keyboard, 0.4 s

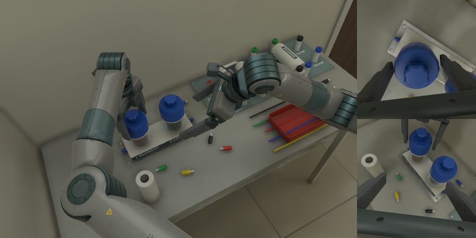R -19 647 486, -61 77 18, 29 1 96, 128. L -212 754 546, 0 100 0, 40 0 91, 100. Base. Camera 893, -7 80 59, 100 9 0

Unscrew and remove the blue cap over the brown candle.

L> f1 x40
